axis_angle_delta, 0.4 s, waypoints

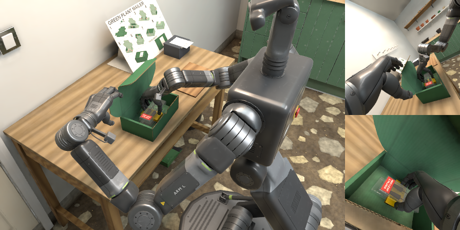R 458 -9 895, 0 0 -100, 100 9 0, 55, tips 14 11 125, 21 81 125, 4 81 125, -12 81 122, -28 77 109. L 430 229 1097, 15 -65 -74, -17 72 -67, 82, tips 15 1 124, 21 -95 125, 4 -95 125, -13 -96 122, -27 -94 107. Base. Camera -131 748 1767, 39 -61 -69, -84 -53 0

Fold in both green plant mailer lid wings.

right position: 0.0 0.0 0.0; gripper: 8.2; thumb: 0.1 -1.3 0.0; index: 0.0 1.5 0.0; middle: 0.0 1.4 0.0; ring: 0.0 1.5 0.0; little: 0.0 2.0 -0.3
left position: 0.0 0.0 0.0; gripper: 8.2; thumb: 0.0 0.1 0.0; index: 0.0 0.0 0.0; middle: 0.0 -0.1 0.0; ring: 0.0 -0.1 0.0; little: -0.1 -0.3 -0.1
base: 0.0 0.0 0.0
